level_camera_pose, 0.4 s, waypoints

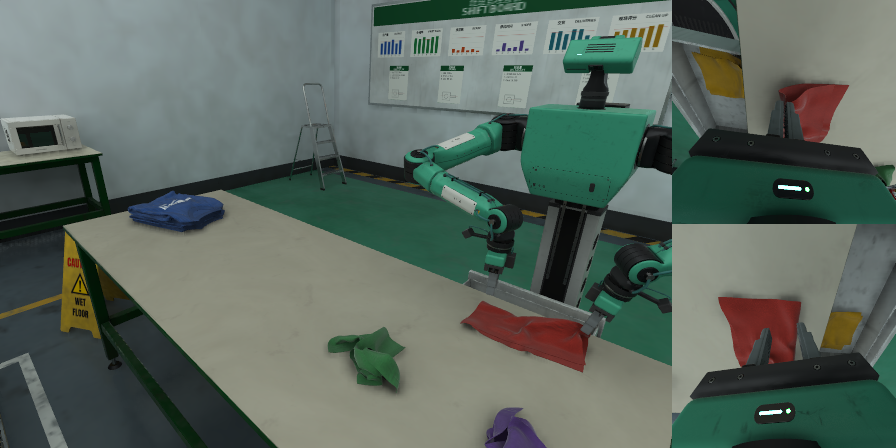R 449 574 954, 0 100 0, 50 0 87, 38. L 636 599 801, -19 96 19, -69 1 -72, 3. Base. Camera 1459, 0 37 93, 100 0 0
R612644488500600500550500587038 L659650450481596519431501428003 B500500500

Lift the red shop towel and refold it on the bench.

R611645492500600500568500574040 L660650450485598515431500427000
